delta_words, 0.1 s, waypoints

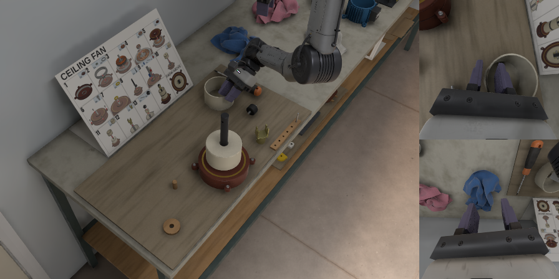R 187 858 1273, 0 100 0, -42 0 -91, 45. L 56 1029 1029, -60 67 -45, -60 0 80, 26. Base. Camera 1105, 0 78 63, 100 0 0

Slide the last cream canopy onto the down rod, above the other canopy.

R right 0 L down 2 tipaway 0 close 26 B500500500
